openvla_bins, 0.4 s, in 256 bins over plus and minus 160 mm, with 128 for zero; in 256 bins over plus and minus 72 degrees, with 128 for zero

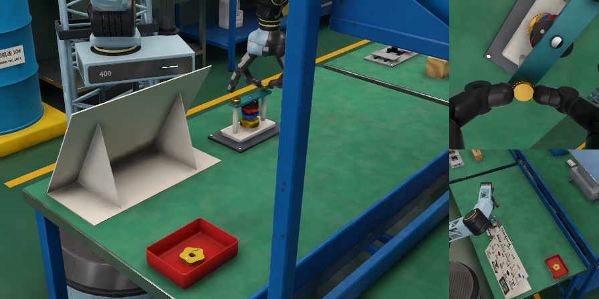R 117 -186 1737, -4 88 48, -98 -12 15, 20, tips 0 -23 157, 30 94 177, 0 20 159, -30 94 177. Base. Camera 1640, 2 -88 -47

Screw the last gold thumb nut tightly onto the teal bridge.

127 131 130 128 128 128 8 128 128 128 128 128 128 128 128 128 128 128 128 128 128 128
